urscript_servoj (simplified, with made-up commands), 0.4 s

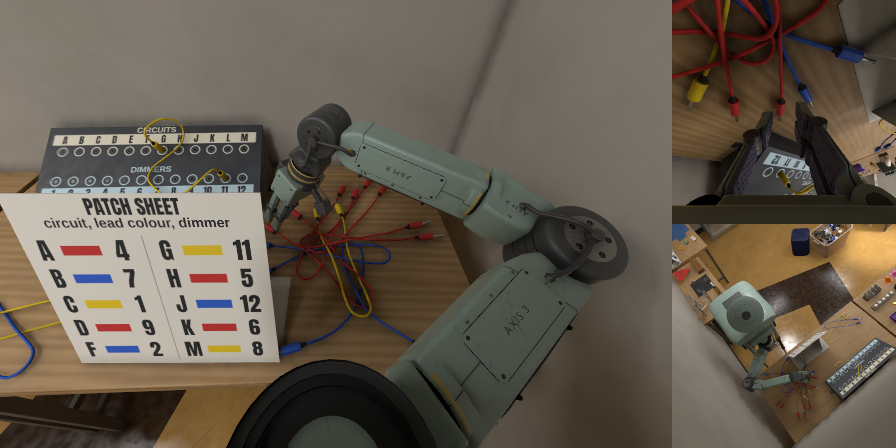R joints 61 95 -74 122 -73 73 -165, 653 109 898, 14 44 -89, -75 63 20, 29. Torso joints 584. Base. Head -2 47. Camera 236 -3 1313, 68 -2 -73, -4 -100 0
servoj([1.0716, 1.6605, -1.2969, 2.1356, -1.2663, 1.2760, -2.8733])
rq_move(194)
set_torso([0.584])
set_base([0.000, 0.000, 0.0000])
set_head([-0.0355, 0.8203])

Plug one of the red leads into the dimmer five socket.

servoj([1.1437, 1.5273, -1.3469, 2.2019, -1.3701, 1.1125, -2.8188])
set_base([0.000, 0.000, 0.0002])
